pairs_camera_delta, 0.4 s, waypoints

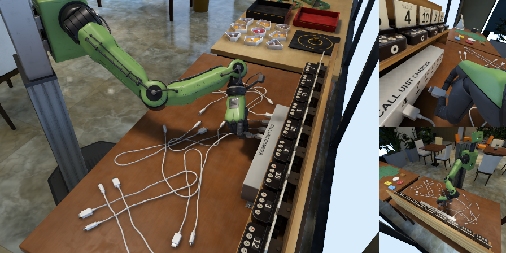R 185 32 1011, 29 84 45, -39 54 -75, 6, tips 18 32 107, 19 60 109, 7 45 62, -11 44 55. Base. Camera 1536, 1 -76 -65

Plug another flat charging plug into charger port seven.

position x=+7 y=+20 z=+16 rotation rx=+3.6 ry=+0.7 rz=+2.8 grip=-6 thumb thumb_x=+1 thumb_y=+8 thumb_z=-4 index index_x=+1 index_y=-9 index_z=-4 middle middle_x=+0 middle_y=+0 middle_z=+0 ring ring_x=+0 ring_y=+0 ring_z=+0 | base forward=+0 left=+0 turn_left=+0.0
